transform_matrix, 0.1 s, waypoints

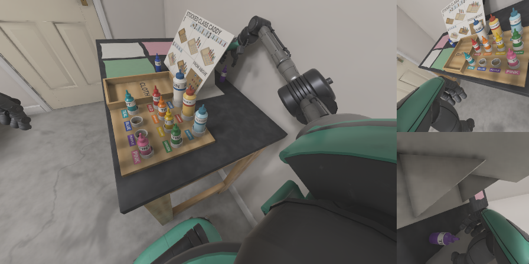R 658 -610 114, 17 -40 -90, 92 39 -1, 46, tips 15 16 124, 21 77 126, 4 77 125, -13 78 122, -27 80 109. L 462 139 171, 0 0 -100, -71 70 0, 42, tips 15 -18 125, 22 -75 126, 4 -75 125, -12 -75 122, -28 -78 109. Base. Head -35 40. Camera 160 -48 394, 48 -43 -76, -55 -82 12
right matrix: -0.358 0.919 0.166 0.658 0.828 0.395 -0.398 -0.610 -0.431 -0.006 -0.902 0.114; gripper: 0.046; thumb: 0.015 0.016 0.124; index: 0.021 0.077 0.126; middle: 0.004 0.077 0.125; ring: -0.013 0.078 0.122; little: -0.027 0.080 0.109
left matrix: -0.704 -0.710 0.002 0.462 -0.710 0.704 0.003 0.139 -0.003 0.001 -1.000 0.171; gripper: 0.042; thumb: 0.015 -0.018 0.125; index: 0.022 -0.075 0.126; middle: 0.004 -0.075 0.125; ring: -0.012 -0.075 0.122; little: -0.028 -0.078 0.109
base: 0.000 0.000 0.000
head: -0.602 0.699

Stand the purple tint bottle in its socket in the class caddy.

right matrix: -0.355 0.919 0.170 0.670 0.825 0.394 -0.405 -0.612 -0.439 -0.004 -0.898 0.115; ring: -0.013 0.077 0.122
left matrix: -0.696 -0.718 0.001 0.461 -0.718 0.696 0.002 0.139 -0.002 0.001 -1.000 0.171; thumb: 0.015 -0.019 0.125; index: 0.022 -0.076 0.126
base: 0.000 0.000 0.001
head: -0.606 0.699
